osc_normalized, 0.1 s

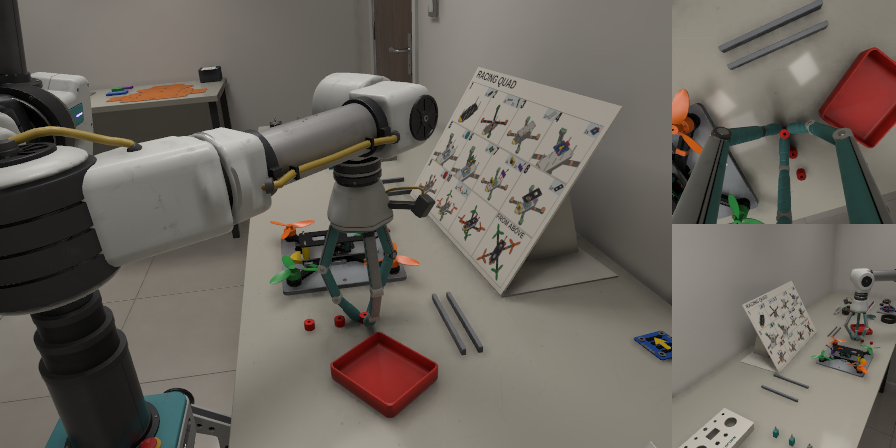R 543 -281 12, 0 0 -100, -78 -63 0, 10, tips 0 -10 199, 9 6 199, -11 7 199. Base. Camera 468 -860 428, 7 90 -42, 99 -11 -8

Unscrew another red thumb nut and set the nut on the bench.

[0.000, 0.000, 0.000, 0.000, 0.000, 0.000, 0.88, 0.000, -0.007, -0.006, 0.007, 0.000, -0.006, -0.007, 0.000, -0.006, 0.000, 0.000, 0.000]
